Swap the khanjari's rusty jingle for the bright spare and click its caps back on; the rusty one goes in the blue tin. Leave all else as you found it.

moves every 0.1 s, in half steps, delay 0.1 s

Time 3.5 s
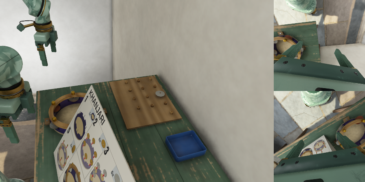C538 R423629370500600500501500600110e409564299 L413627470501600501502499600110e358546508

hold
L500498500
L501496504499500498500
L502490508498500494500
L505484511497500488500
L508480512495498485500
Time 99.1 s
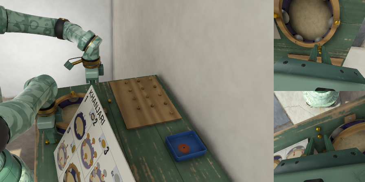C538 R435660385500600499482501598032e435578318 L464645437500600500481500598014e423604495

hold
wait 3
R500516500 L500512500
R502530499 L502524499
R502530499 L502528499
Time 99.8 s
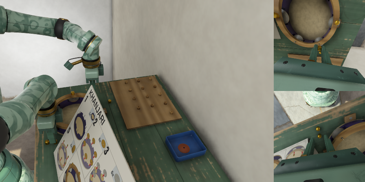C538 R435661385500600500482501598032e435579318 L464646437500600500481500598014e423605495

R500522500 L500522500
R498514501 L498520501
R498508501 L500520500
R500504500 L500522500
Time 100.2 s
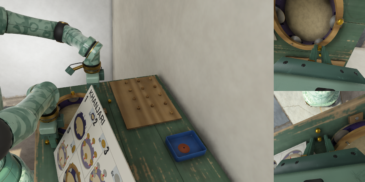C538 R435666385500600500482501598032e435583319 L464652437500600500481500598014e422608494

L500518500
L500514500
L500512500500500500500
L500504500
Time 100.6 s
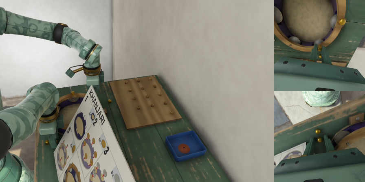C538 R435667385500600500482501598032e435583319 L464654437500600500481500598014e421610494

L500496500
hold
hold
hold
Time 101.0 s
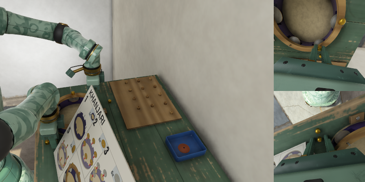C538 R435667385500600500482500598032e435583319 L465654437500600500481500598014e421609494

R498498501500500500468 L498496501500500500518
hold
hold
hold
